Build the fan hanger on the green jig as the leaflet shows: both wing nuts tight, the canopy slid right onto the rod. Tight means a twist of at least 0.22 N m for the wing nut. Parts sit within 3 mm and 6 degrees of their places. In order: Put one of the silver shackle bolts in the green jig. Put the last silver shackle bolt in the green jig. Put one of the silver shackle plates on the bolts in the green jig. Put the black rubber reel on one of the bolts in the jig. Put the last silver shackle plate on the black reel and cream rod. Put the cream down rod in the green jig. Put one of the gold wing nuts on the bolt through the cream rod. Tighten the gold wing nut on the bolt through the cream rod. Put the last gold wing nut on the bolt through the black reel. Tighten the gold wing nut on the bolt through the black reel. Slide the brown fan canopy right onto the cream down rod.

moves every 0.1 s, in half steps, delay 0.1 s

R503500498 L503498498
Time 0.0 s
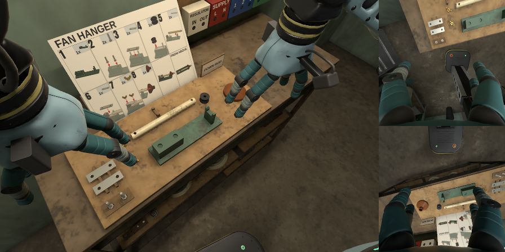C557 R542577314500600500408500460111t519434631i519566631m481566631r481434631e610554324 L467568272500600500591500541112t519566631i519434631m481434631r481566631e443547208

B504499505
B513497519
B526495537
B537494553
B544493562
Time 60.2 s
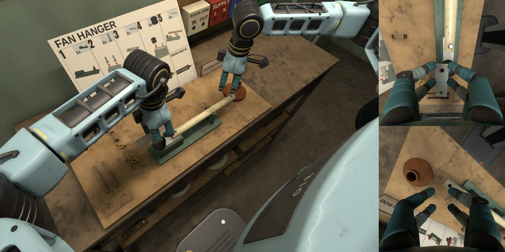C557 R542625371500600500461500408024t519480631i519520631m481520631r481479631e618564360 L484626320500600500561500421020t519518630i519482631m481482630r481518631e447567253

R570534577502590499500m500501500
R552538555502572499500
R536534536502552499500
R520522518502532499500
hold
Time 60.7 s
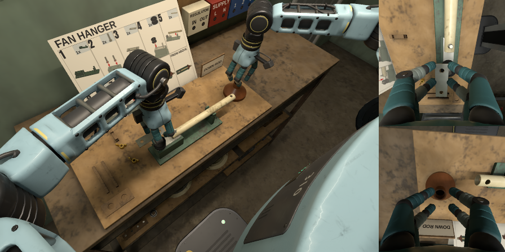C557 R552632383501600501424501435025t519479631i519521631m481521631r481479631e623565357 L484626320500600500561500421020t519518630i519482631m481482630r481518631e447567253

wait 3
R499498498
hold
L506500499
L514500501
L531502505500498500500
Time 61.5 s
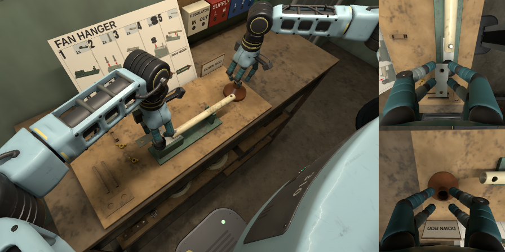C557 R553632383501600501422501438025t519479631i519521631m481521631r481479631e624565357 L485626320500600500561500421020t519518630i519482631m481482630r481518631e447567254

L550504509
L558504514
L554504512
L540504508
L523506503
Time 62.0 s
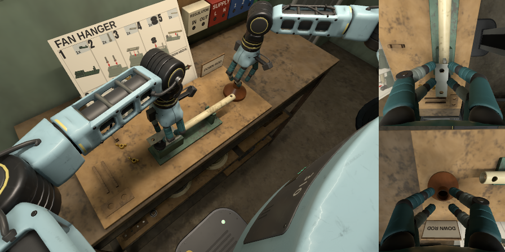C557 R553632383501600501422501438025t519479631i519521631m481521631r481479631e623565357 L493627323500600499562500421020t519518630i519482631m481482630r481518631e451568260

L511506498502500499500
L503508498
L501508497
hold
hold
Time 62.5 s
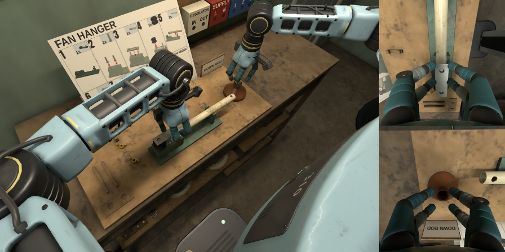C557 R552632383501600501422501438025t519479631i519521631m481521631r481479631e623565357 L495629323500600500562500421020t519518630i519482631m481482630r481518631e452568260

hold
hold
L501502497
L501506497
L501508497
L500510496t500489497i500520492m500519493r500481492
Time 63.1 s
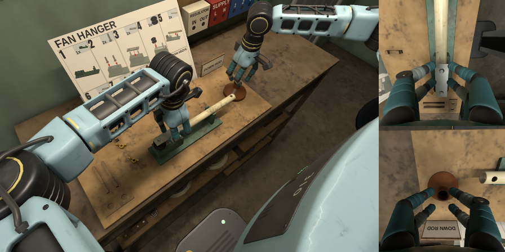C557 R553632383501600501422501438025t519479631i519521631m481521631r481479631e623565357 L496629323500600500562500421020t519518630i519482631m481482630r481518631e452569260

L498508497t500496499i500507498m500507498r500493498
Lt500501500i500499500m500499500r500501500
Lt500503500i500497500m500497500r500503500
Lt500504500i500495500m500495500r500504500
hold
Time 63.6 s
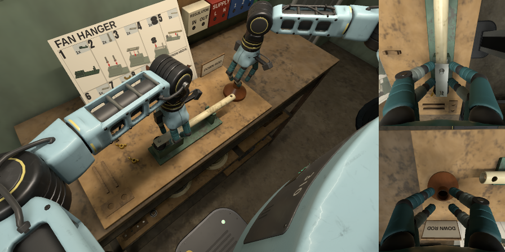C557 R553632383501600501422501438025t519479631i519521631m481521631r481479631e623565357 L495631323500600500562500421025t519521631i519479631m481479631r481520631e452569260

L501498497t500502500m500498500r500503500
Lt500502500i500498500m500499500
Lm500499500r500502500
hold
Lt500501500
Lr500501500
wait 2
L501488497
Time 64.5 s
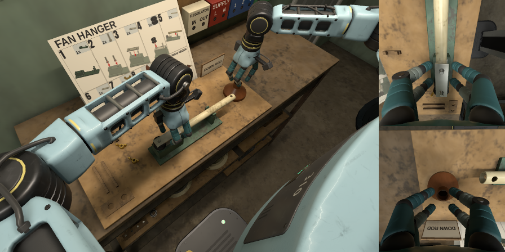C557 R553632383501600501422501438025t519479631i519521631m481521631r481479631e623565357 L496631323500600500562500421034t519525631i519475631m481475631r481525631e452569260

L498474497500498500500
L491460494500488500500
L479456489500472500500t500495500i500506500m500504500r500495500
L460464480500440500500
L441478473500410500500t500495500i500506500m500504500
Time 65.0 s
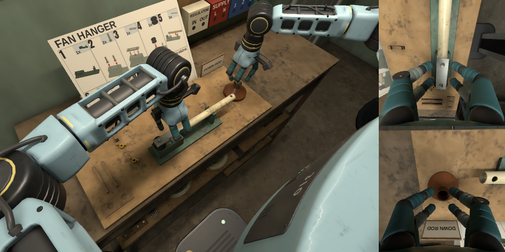C557 R553632383501600501422501438025t519479631i519521631m481521631r481479631e623565357 L493625322500600500571500430026t519521631i519479631m481478631r481522631e450567259

L428490467500386500500t500497500m500504500r500496500
L419498463500372500500t500496499i500507498m500506499r500493499
L419504463500366500500t500499500i500501500m500502500r500498500
L419510463500364500500t500495499i500508498m500507498r500493498
L428520467500364500500t500501501i500498501m500499501r500501501
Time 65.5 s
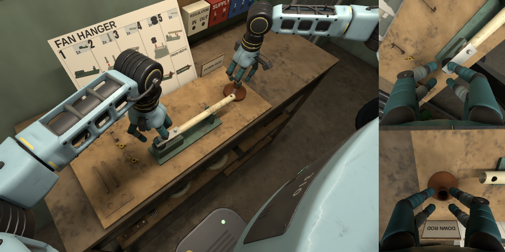C557 R552632383501600501422501438025t519479631i519521631m481521631r481479631e624565357 L479624316500600500600500503016t519517631i519485631m481483630r481516630e444567247

L435532470500364500500m500499501
L444544473498364501500i500496501r500503501
L452556475498366501500t500501500
L462564481498370501500
L472568484500380500500
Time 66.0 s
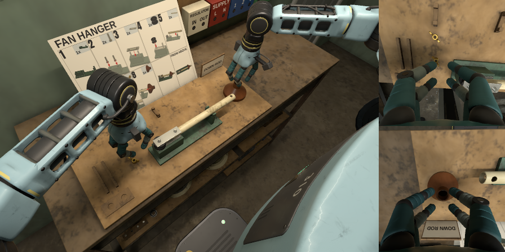C557 R552632383501600501422501438025t519479631i519521631m481521631r481479631e624565357 L468633311500600500560500580019t519518631i519483631m481482631r481518631e441572239

L479560489500402500500
L485544491501428502500
L491526494501458502500
hold
L501504497500492500500
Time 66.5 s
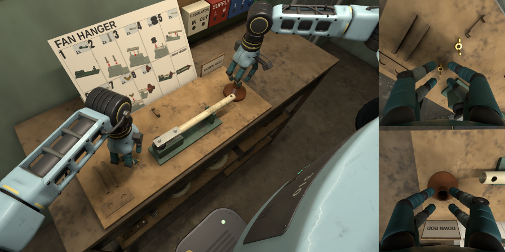C557 R552632383501600501422501438025t519479631i519521631m481521631r481479631e624565357 L465641310500600500517500599020t519518631i519482631m481482631r481518631e442576237

hold
hold
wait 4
L500502496501506506500
L500506496504512510500
L500514496505516516500
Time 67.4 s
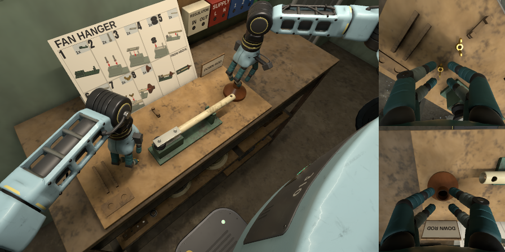C557 R552632383501600501422501438025t519479631i519521631m481521631r481479631e623565357 L465641310499600500517500599020t519518631i519482631m481482631r481518631e442576237

L500520493506518517500
L501524494504514514500
L500524496
L501520497
hold
